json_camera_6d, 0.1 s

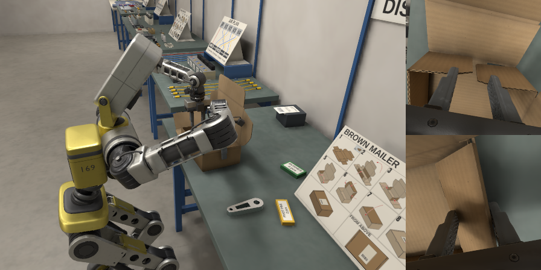R 75 73 1241, 7 84 54, 39 47 -79, 43. L -24 -56 1415, 0 88 48, 93 -18 32, 41. Base. Camera 724, 1 -87 -48
{"right": {"position": [0.075, 0.073, 1.241], "rotation": [0.918, -0.265, 0.294, 0.390, 0.474, -0.790], "gripper": 0.043}, "left": {"position": [-0.024, -0.056, 1.415], "rotation": [-0.365, -0.448, 0.816, 0.931, -0.176, 0.320], "gripper": 0.041}, "base": [0.000, 0.000, 0.000]}

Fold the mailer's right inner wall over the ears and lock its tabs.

{"right": {"position": [0.085, 0.089, 1.247], "rotation": [0.901, -0.366, 0.234, 0.392, 0.449, -0.803], "gripper": 0.033}, "left": {"position": [-0.026, -0.046, 1.421], "rotation": [-0.368, -0.453, 0.812, 0.930, -0.168, 0.327], "gripper": 0.043}, "base": [0.000, 0.000, 0.000]}
